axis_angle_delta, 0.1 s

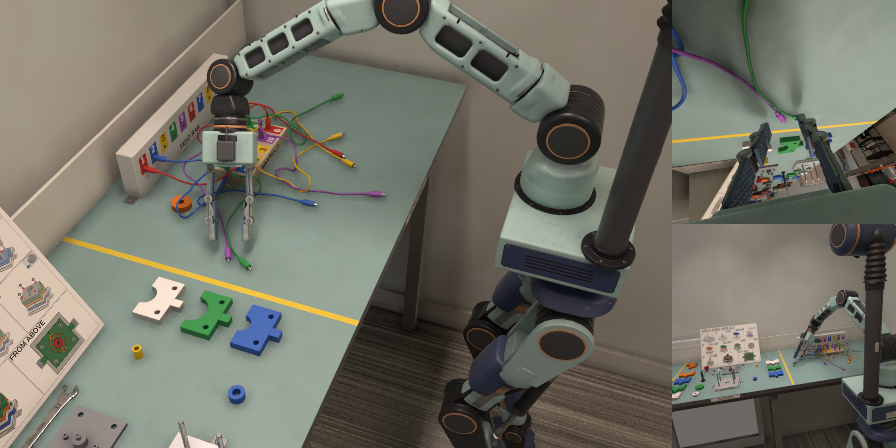R 583 263 979, -20 57 -79, -95 -32 0, 48. Base. Camera 27 1138 1928, 27 -69 -68, -93 -36 0

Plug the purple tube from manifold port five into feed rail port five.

position: 0.1 0.2 0.5; rotation: 0.01 -0.01 -1.00 4.9
